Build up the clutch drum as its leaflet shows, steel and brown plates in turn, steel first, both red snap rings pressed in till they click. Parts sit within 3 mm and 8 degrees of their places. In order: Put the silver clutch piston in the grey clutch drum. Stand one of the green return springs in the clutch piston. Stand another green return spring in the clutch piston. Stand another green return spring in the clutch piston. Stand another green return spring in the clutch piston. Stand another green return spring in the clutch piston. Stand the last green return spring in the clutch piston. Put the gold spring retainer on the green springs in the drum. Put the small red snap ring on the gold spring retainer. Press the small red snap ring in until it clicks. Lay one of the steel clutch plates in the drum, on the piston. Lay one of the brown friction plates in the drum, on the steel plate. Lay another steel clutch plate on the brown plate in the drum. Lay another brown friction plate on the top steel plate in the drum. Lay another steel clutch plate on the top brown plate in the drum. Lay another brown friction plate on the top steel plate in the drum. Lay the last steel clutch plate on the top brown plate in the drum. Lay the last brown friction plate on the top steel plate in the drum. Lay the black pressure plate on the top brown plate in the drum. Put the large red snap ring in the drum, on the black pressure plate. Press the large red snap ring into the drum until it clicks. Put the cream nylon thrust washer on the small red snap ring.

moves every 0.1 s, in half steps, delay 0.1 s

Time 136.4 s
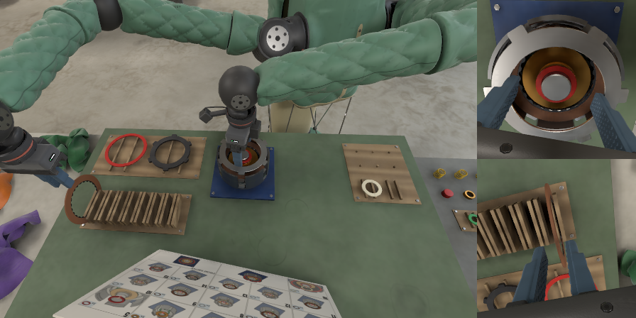C555 R390620318500600500400500508021e396573444 L497633347500600500528500596080e622556362

R500528503 L500524503
R500530503 L500526503
R500524503 L503520502
R502516501 L503514502
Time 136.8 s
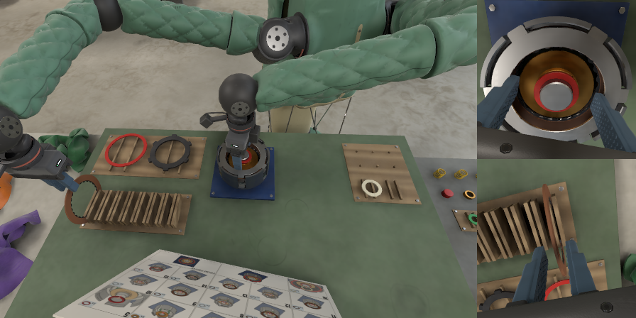C555 R390626318500600500400500508021e396574445 L497638347500600500528500596080e621557362

hold
hold
R502496504 L500496503
R502496504499500502478 L500496503500500500493
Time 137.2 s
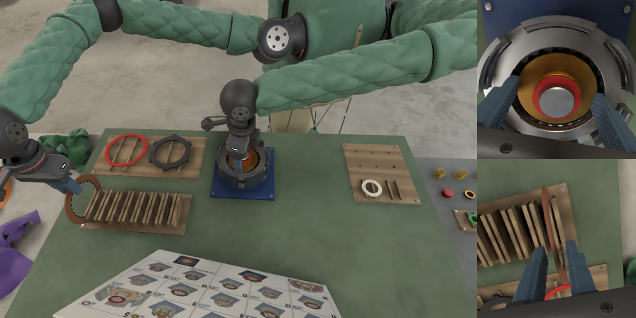C555 R390628317500600500400500508021e396574445 L497640347500600500528500596080e621558361

hold
L503496502500500500493
hold
R500486503 L500488503
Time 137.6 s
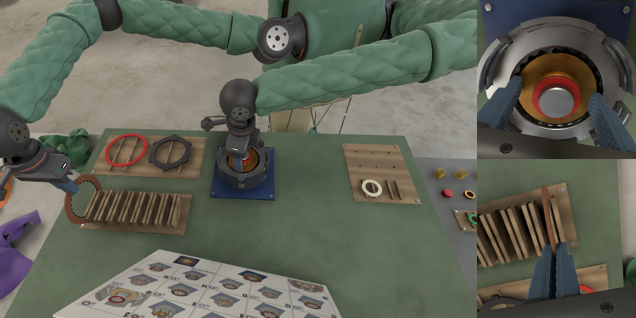C555 R390628318499600500400499508003e396574445 L497640347500600500528500596073e621558361

R500466503 L500472503
R503438502 L495448497500500507500
R505410503500500500500e503496478 L486428488501500516500
R523400506499500494500e502498480 L480424479502500526490
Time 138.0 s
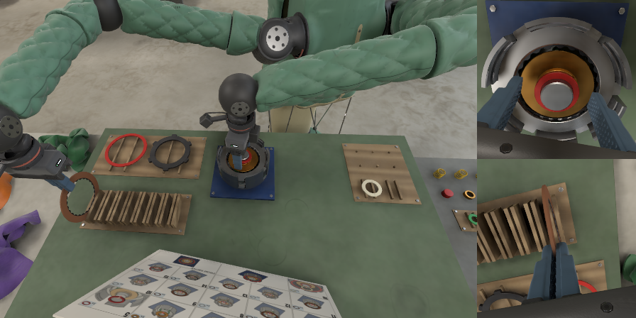C555 R390622317499600500400499507003e396573445 L496635347498600500528500596073e622557362

R552404512499500484500 L474428474501500533500
R580426515499500477500 L472436473502500536500
R595444518497500469500 L466442472504500537500
R607458518496500463500 L464440468502500538500
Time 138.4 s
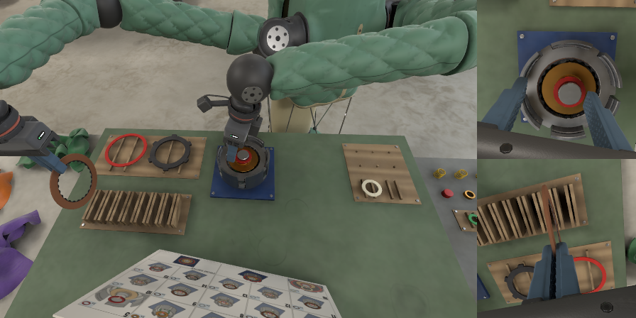C555 R399604319508600499401508508003e397572445 L491621342478598502528505596063e629558360

R610468521498500462500 L463444469502500538500
R613476520498498462500 L462446471504500537500
R617480521499500460500 L460448467502500538500
R616484520498500462500 L459452469502500536500
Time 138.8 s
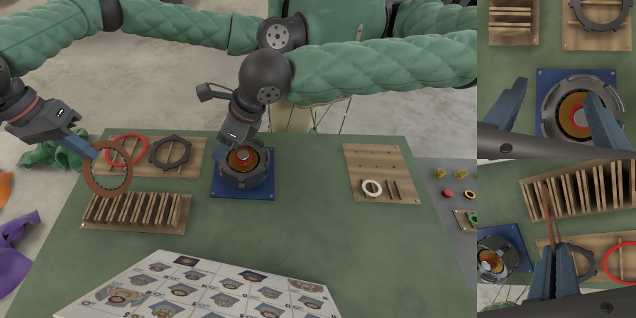C555 R421598323533594497406533507003e395576447 L483610335453588504526509596063e634566356

R618488519497500459500 L457456467502498536500
R614490519496500461500 L460468474503498531500
R612494517498500462500 L468482483501500523500
R597494514499500467500 L480492493500500514500
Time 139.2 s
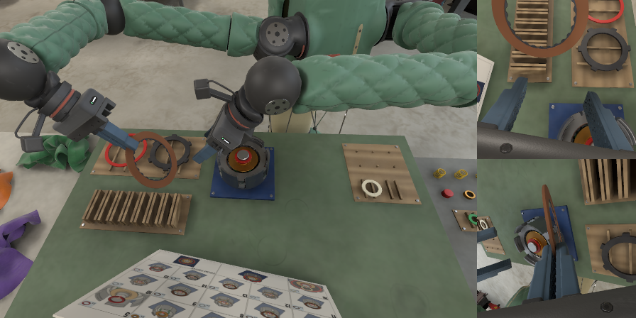C555 R444596326556583496418556506003e394580450 L475602328434575505523513596063e634575353

R572496509500500476500
R543496505499500484500
R519498504
L500496503
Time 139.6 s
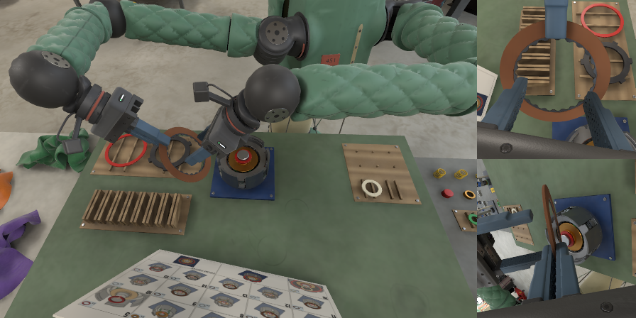C555 R459596328570571495429570506003e394583451 L472601327430571505522514596063e633579352

R502496501
hold
hold
L502494501500502500500
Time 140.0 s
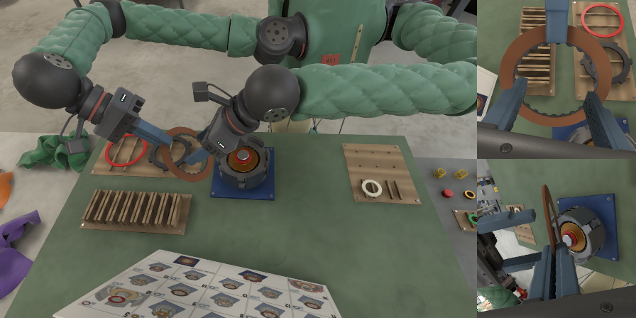C555 R459596327571571495429571505003e394583451 L472601327430571505522514596063e633579352

R502496504 L494500501502502501500
L483512503
L478520507
L481516506
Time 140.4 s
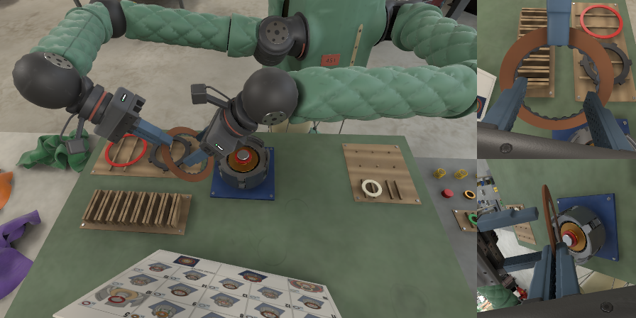C555 R459596328570571495429571505003e394583451 L470602327429570507523514596063e631580352

L489510502
L496502502
hold
hold
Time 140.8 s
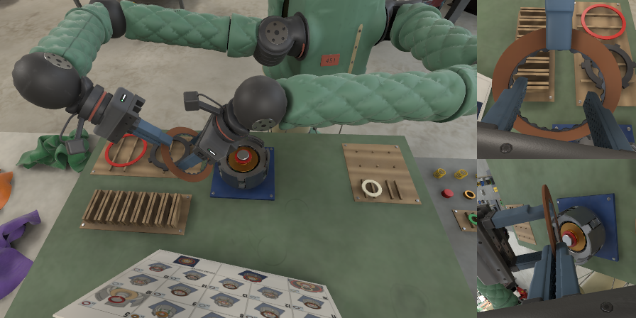C555 R459596328571571495429571505003e394583451 L467605327429571507523514596063e629582352

L502496504500500500512
hold
hold
hold
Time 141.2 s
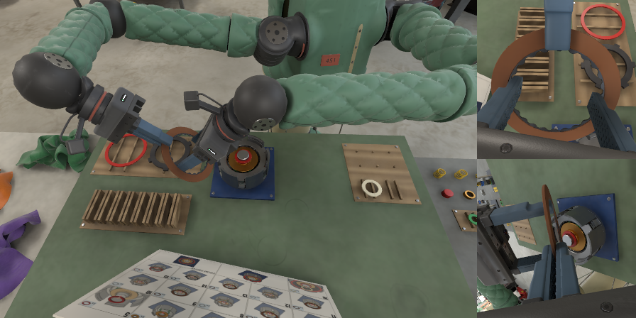C555 R459596328571571495429571505003e394583451 L467605327429571507523514596073e629581352

R503496502500500500523
hold
hold
R500496503
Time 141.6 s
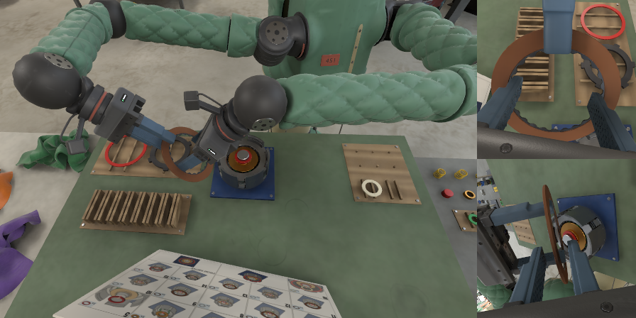C555 R460596328571571495430571506026e394583451 L467605327429571507523514596073e629581352

R493490503 L509502501e493506500
R482478505e500500493 L519514501
R464478516500502503500e503486510 L537530504499500494500
R448492537504506508500 L552542512498500486500
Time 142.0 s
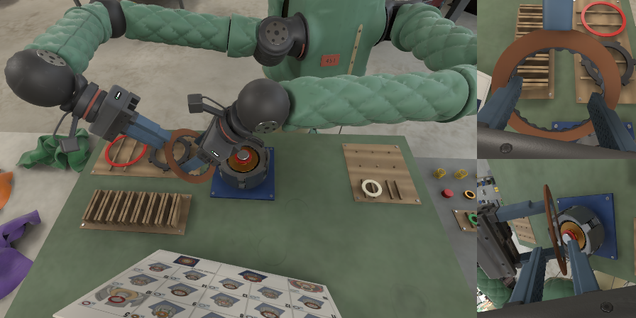C555 R457594328571571495430571506026e394583451 L469607327430571507523514596073e631581352

R443516550511512512500 L559544524497500476500
R455536554516516519500 L551536531497500469500
R467552550518520523540 L544532531496500463500
R475558546519522525540 L540530533498500462500
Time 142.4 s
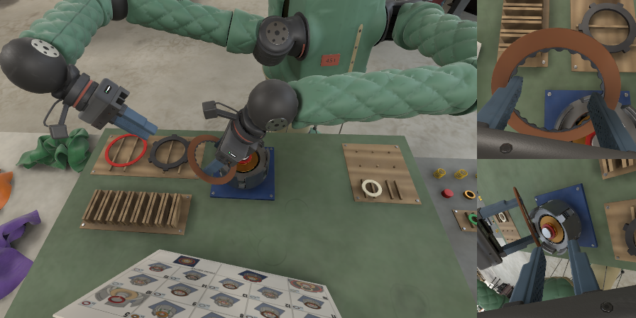C555 R447599337563578495424562518026e396575463 L480616331443582505525511596073e636576353

R479558544519524525540 L542528534498500462500
R485556543517524524500 L542526537496500463500
R486558544514524525500 L543528540496500461500
R486558544514524525500 L539526542496500461500
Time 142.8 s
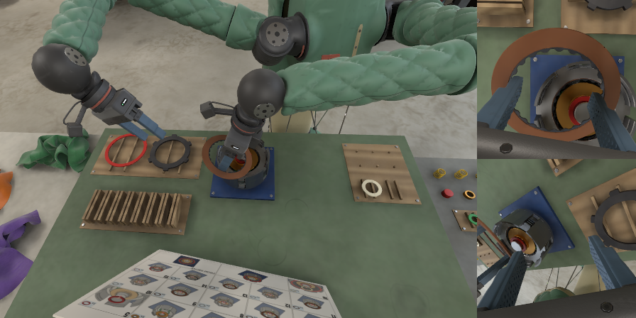C555 R442612346548588496419545538069e400564473 L488623338467594503527506596073e633566356

R485558543512524525500 L536528540496500463500
R486562541512526525500 L535528537497500466500
R489560541512526525500 L530526531497500469500
R491560540510526524500 L518520523499500477500
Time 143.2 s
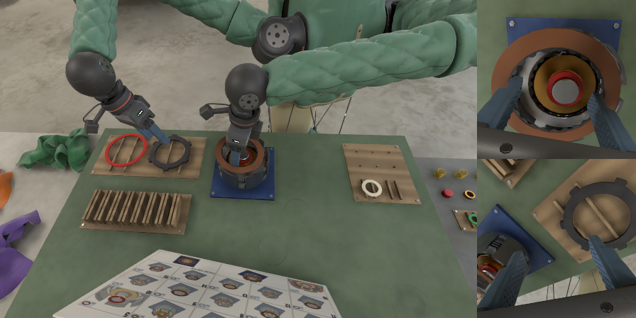C555 R439625354531595498422527556069e406553479 L496629345491600501528502596073e626558360

R490562539507528525500 L509514511499500487500
R490564539506528526500 L505504503499500494500
R494560537504526525500
R496560534506526523500
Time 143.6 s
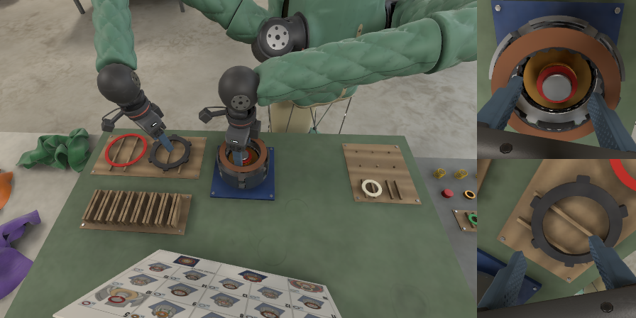C555 R437638361514599499431510571069e413542481 L497632347500600500528500596073e622556362

R495552528503522519500
R497540518501516516500
R498522510500510510500e506482470
R501506506
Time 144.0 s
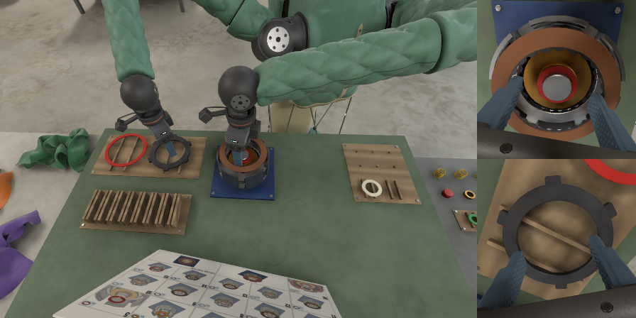C555 R436649366501600500441501580069e417534477 L497632347500600500528500596073e622556362

hold
hold
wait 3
R500498500
hold
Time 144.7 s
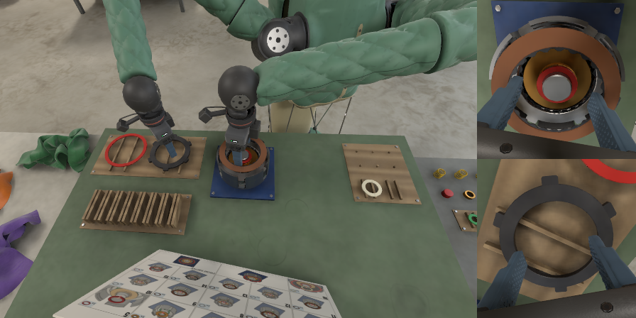C555 R436649366500600500441500581069e418532476 L497632347500600500528500596073e622556362

hold
hold
R502510504 L502496504
R502522504 L504498505
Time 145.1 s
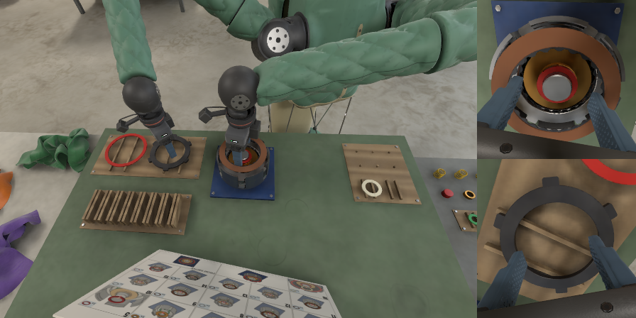C555 R436649366500600500441500581069e418532476 L497632347500600500528500596073e622556362

R502526504 L502508504
R500518503 L500520503
R502510504 L500526503
L502526504
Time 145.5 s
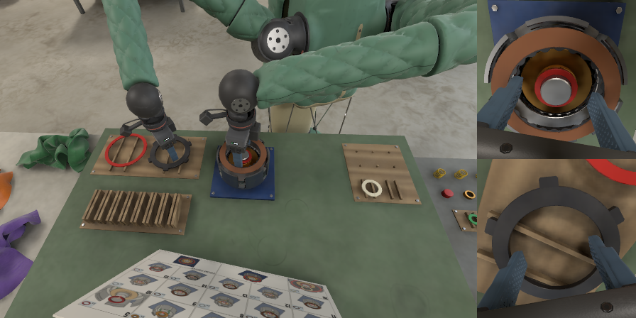C555 R436655366500600500441500581069e417533473 L497635347500600500528500596073e621557362

L503520502
L502514504
R502496501
L500500503
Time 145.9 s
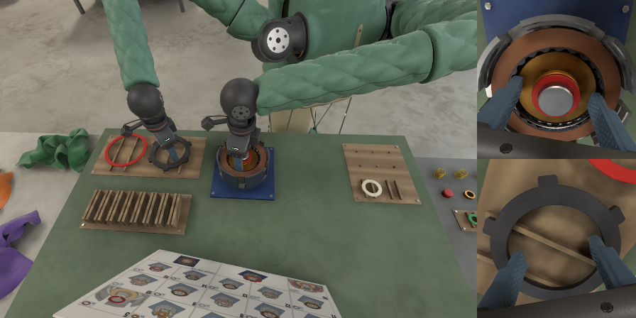C555 R436655366500600500441500581069e417533473 L497640347500600500528500596073e621559361

hold
R500496503500500500512 L502496501500500500493
hold
hold
hold
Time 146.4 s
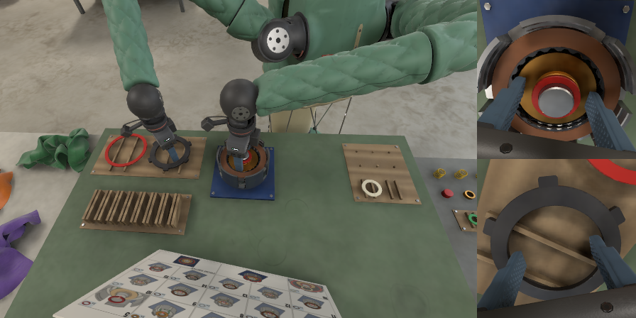C555 R436655366500600500441500581080e417533473 L497640347500600500528500596066e621559361

R502494501 L502494504
R503476502 L503476502e489492505
R507452500 L509456501
R522422496e505496513 L539440496
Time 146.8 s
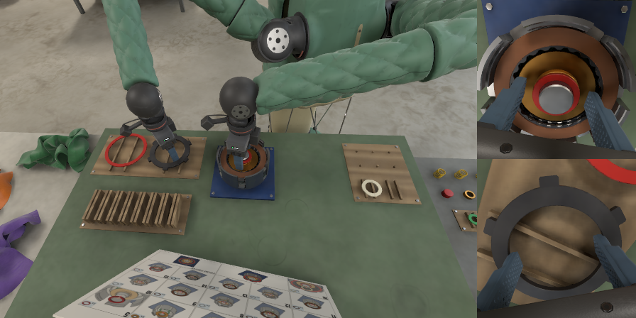C555 R436653366500600500441500581079e417533474 L497637347500600500528500596066e621558361

R544406489e487524518 L573438490500500500503
R570406480499502502500e480528501 L601454481
R586422475 L610478479
R597438470500502500500 L615498478500498500500
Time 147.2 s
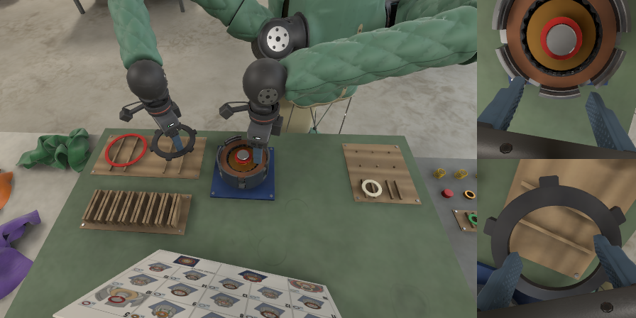C555 R446636363500600500442500582079e417535478 L512627344500600500528500596069e634552362

R605450468 L615506478
R608462468 L614512480e591508503
R611470470500502500500 L614516480
R614480470 L616520481
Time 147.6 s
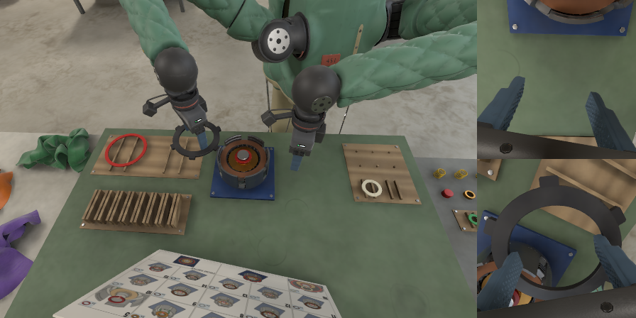C555 R467627356499600500443500582079e417532468 L536630339499600500527500596069e656552363

R615490468500502497500e506488390 L617524479501498498500
R611508467500502497500 L614526480
R598522471 L609530481500498500500
R570532480 L610536482e583524517
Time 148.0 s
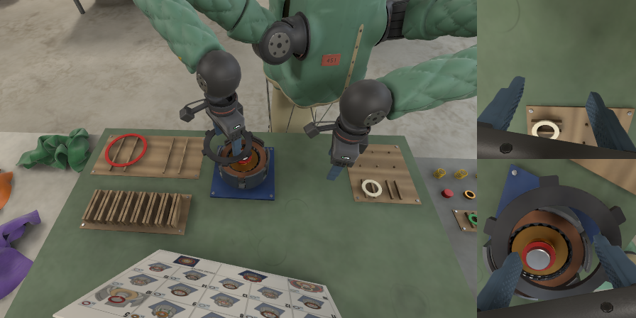C555 R490627350499600500444499583079e419528448 L559635335500600500526500596069e677555365

R538532490 L609536481498498499500e579524519
R516520499498502499500 L603538482e575530518
L594544485e570538515
L570542490e548532509
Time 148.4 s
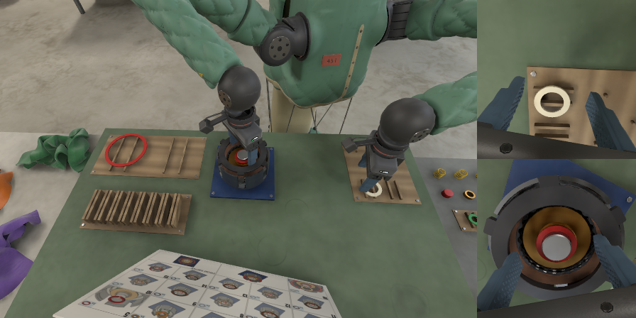C555 R497633347500600500445500583079e421528436 L580644330500600500525500597069e696559370

L546534493
L519518497
hold
hold
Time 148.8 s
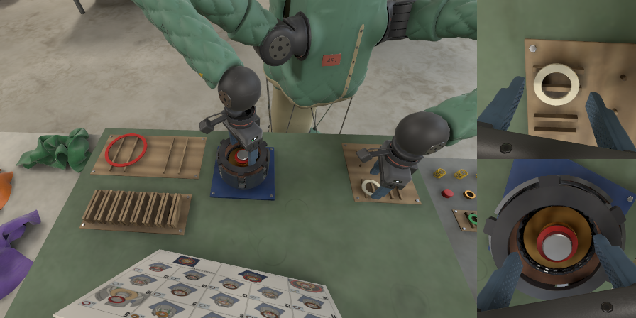C555 R497633347500600500445500583079e421528436 L589650329500600500525500597069e704564372

R502494504
hold
R504494505500498500500
R504498505
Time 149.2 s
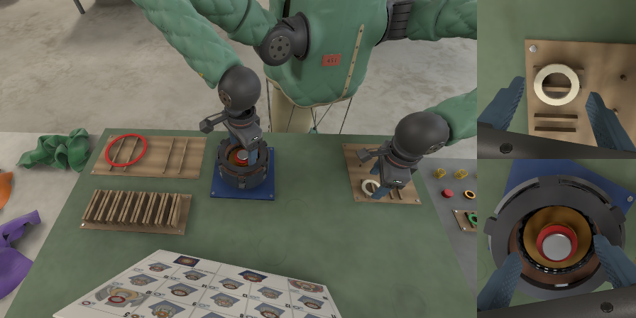C555 R497633347500600500445500583079e421528436 L589650329500600500525500597069e704564372

R502510504 L500498503
R500520503
R500524503
R502518504
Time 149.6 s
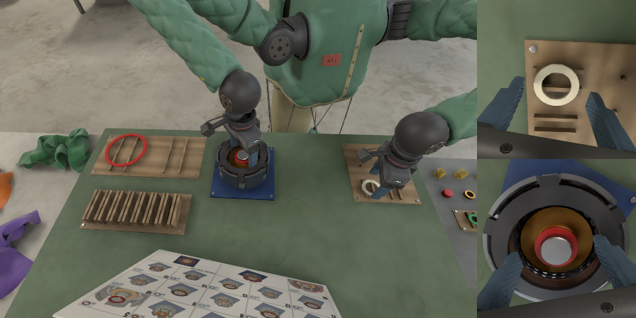C555 R497636347500600500444500583079e421528434 L589650329500600500525500597069e704564372

hold
R502498504
hold
R500496503500500500493
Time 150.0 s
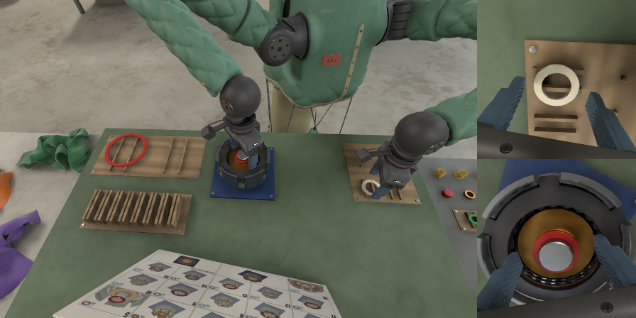C555 R497638348500600500444500583079e421529433 L589650329500600500525500597069e704564372

hold
hold
hold
R500492503
R500476503
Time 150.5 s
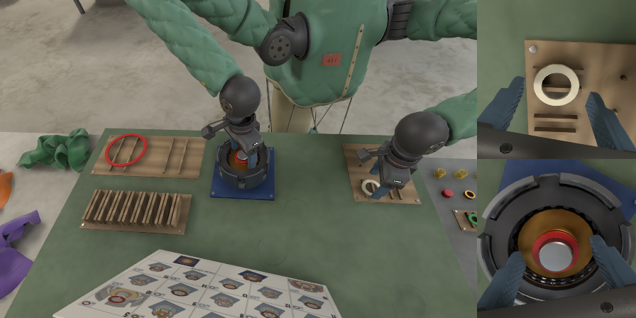C555 R497638348500600500444500583072e421529433 L589650329500600500525500597069e704564372

R495456504
R469440510500498500500
R439434518500494500516
R411450523500490500500e476520583
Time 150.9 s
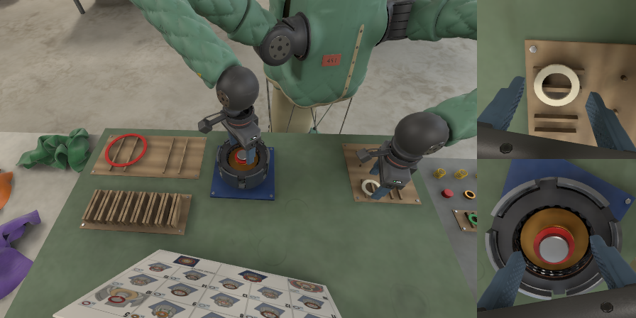C555 R495631348500600500444500583072e420529439 L589650329500600500525500597069e703564372

R394470526500486500500e479524583
R387490526500484500500
R387502526500482503500
R388510527500482503500
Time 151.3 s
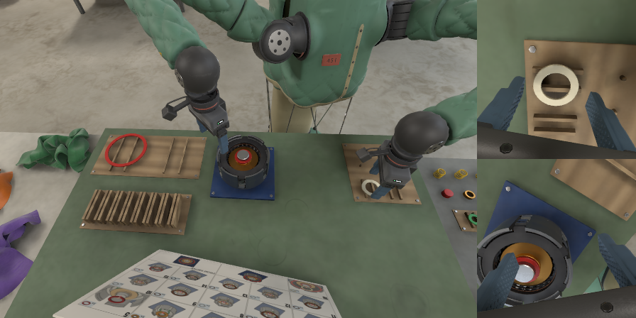C555 R474625353501600500437501577088e415534460 L589650329500600500525500597069e704564372

R387512529500482503500
R385516529499482502500
R386522527500482503500
R388526527500482503500
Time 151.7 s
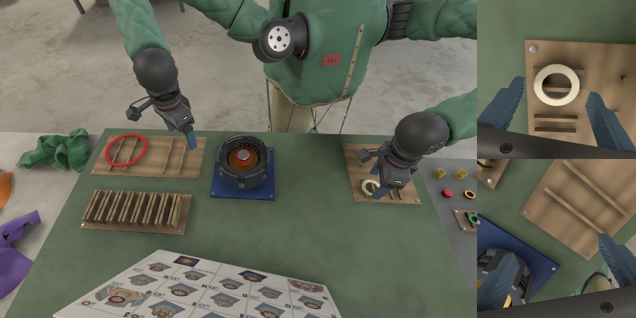C555 R452628358501600500427501569088e413539475 L589650329500600500525500597069e704564372

R390528525500482503500
R388530527499480502500
R391532526500480503500
R391536526500482503500
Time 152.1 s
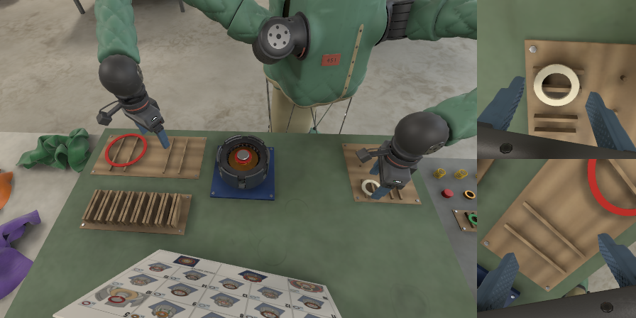C555 R429634363501600500419501559088e412544484 L589650329500600500525500597069e704564372

R394540526502482501500
R397544525500482500500
R407546525499482502500
R431542518500486503500
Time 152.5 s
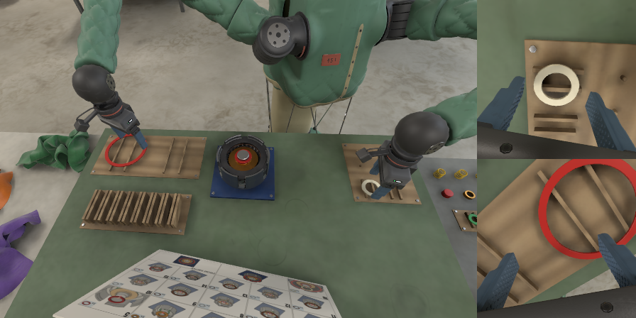C555 R407642368501600500412501548088e411549489 L589650329500600500525500597069e704564372

R460534511500492503500
R484518506
R495504504499498502500
hold
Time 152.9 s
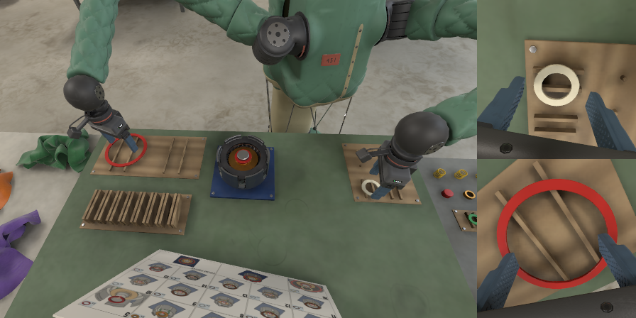C555 R397650370501600500409500541088e409552489 L589650329500600500525500597069e704564372

hold
R502510501
R502524501
R502526501
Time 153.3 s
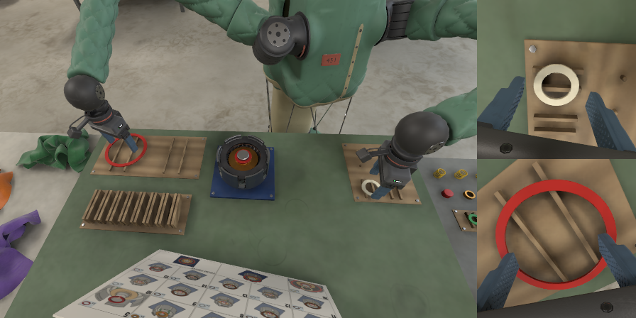C555 R397651370500600500409500541088e409552489 L589650329500600500525500597069e704564372

R502518501
R502506501
hold
hold
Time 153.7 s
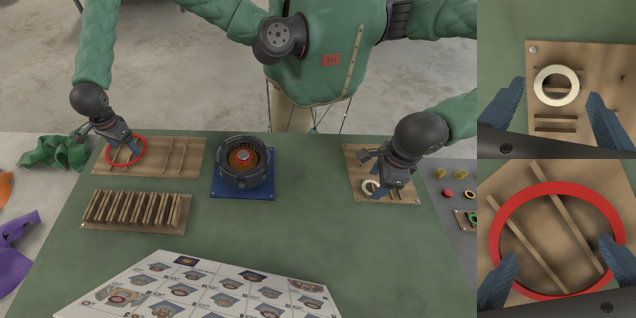C555 R397655370500600500409500541088e408553488 L589650329500600500525500597069e704564372

R500496503500500500513
hold
hold
hold
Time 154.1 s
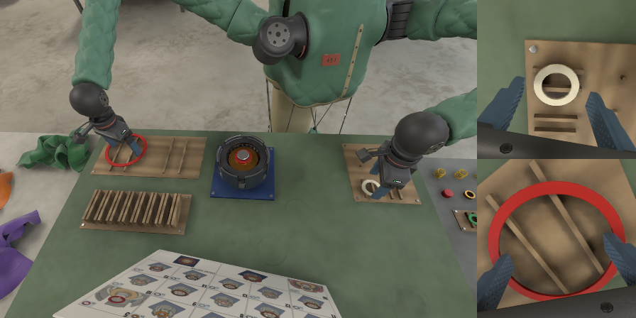C555 R397655370500600500409500541099e408553488 L589650329500600500525500597069e704564372

R503494502
R506478502
R513458499
R539442493
R570440488
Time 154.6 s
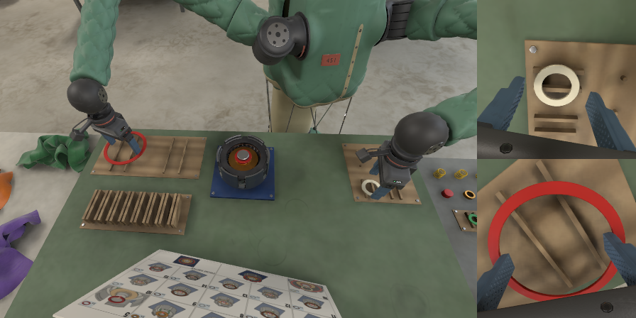C555 R399650370500600500409500541099e409552489 L589650329500600500525500597069e704564372

R590446483
R600454479
R604462480
R607466480
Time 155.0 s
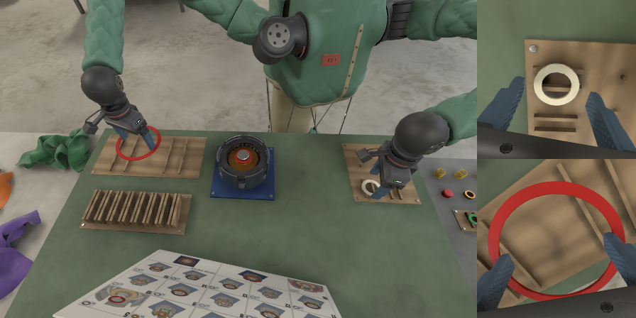C555 R417640365500600500409500541099e411549487 L589650329500600500525500597069e704564372

R607468480
R608470478
R611472477
R610476479
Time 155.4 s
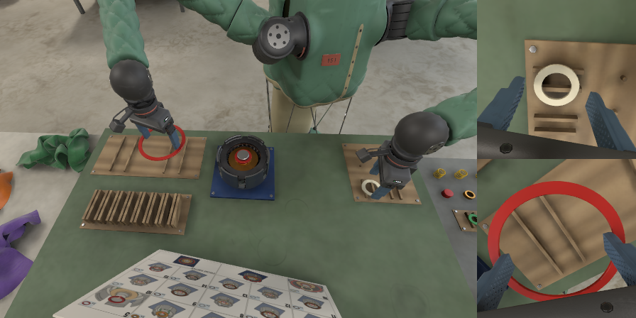C555 R439635361499600500409499541099e410547481 L589650329500600500525500597069e704564372

R613478479
R611478477
R611480477
R611484477
